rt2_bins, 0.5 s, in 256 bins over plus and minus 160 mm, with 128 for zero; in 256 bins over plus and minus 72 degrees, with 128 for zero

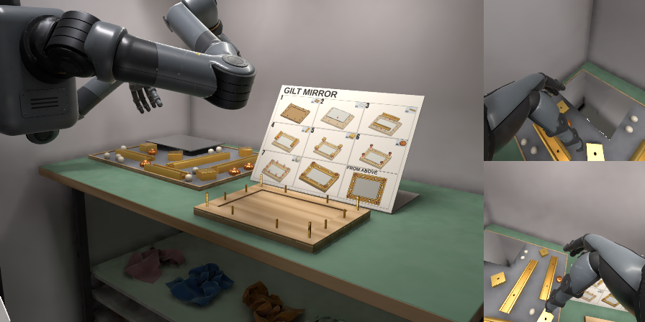R 577 -99 298, 4 30 -95, 99 -17 -1, 96, tips 17 -13 122, 29 106 123, 6 107 125, -18 107 121. L 605 221 180, 31 -33 -89, -39 -90 20, 96, tips 17 13 122, 29 -106 123, 6 -107 125, -18 -107 121. Base. Camera -400 -1058 393, 73 64 -25, 66 -75 1

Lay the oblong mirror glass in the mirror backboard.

0 128 127 128 128 128 127 0 128 128 128 128 128 128 128 128 128 128 128 128 128 127 128 128 128 128 0 128 128 128 128 128 128 128 128 128 128 128 128 128 128 137
